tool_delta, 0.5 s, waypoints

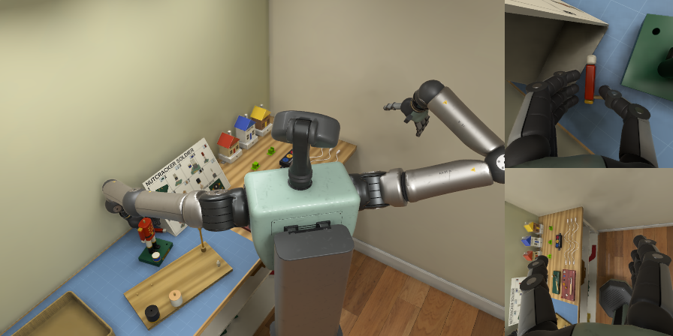R 531 823 1256, 2 77 64, 81 36 -47, 126, tips 0 -75 145, 23 74 147, 0 74 147, -23 74 147. L -500 1336 1212, 45 87 21, -11 29 -95, 30, tips 0 25 145, 23 -22 146, 0 -23 146, -23 -23 146. Base. Camera 1366, -2 64 77, 100 4 0

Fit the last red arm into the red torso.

R500501500 L503500507485486492501t500501500i500500500m500500500r500500500 B500500500
